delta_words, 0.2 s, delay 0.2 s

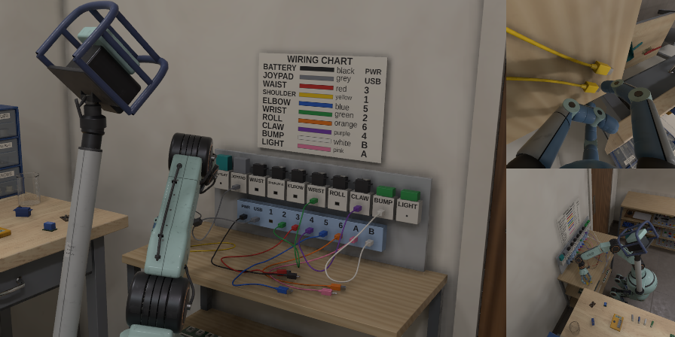R -272 622 1754, -50 85 -16, -81 -53 -24, 38, tips 0 29 102, 23 13 147, -22 13 146. Base. Camera 652, 0 22 98, 100 -1 0

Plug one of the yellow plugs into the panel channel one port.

R right 1 down 19 away 2 cw 1 close 1t500500500i500500500m500500500
